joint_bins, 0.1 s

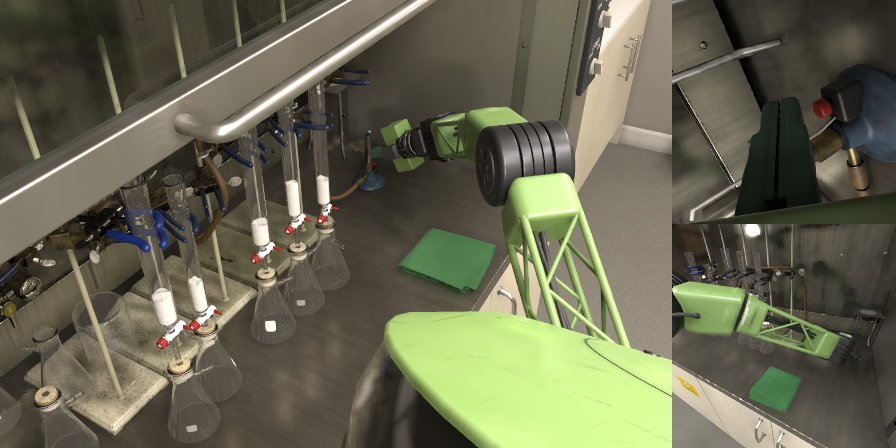R joints 1 57 62 79 34 -9, 1254 105 962, 68 54 -50, -39 -31 -87, 0. Torso joints 551. Base. Camera -179 390 1823, 80 -11 -59, -16 -99 -4

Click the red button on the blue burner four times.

128 129 128 131 128 125 1 128 128 128 128
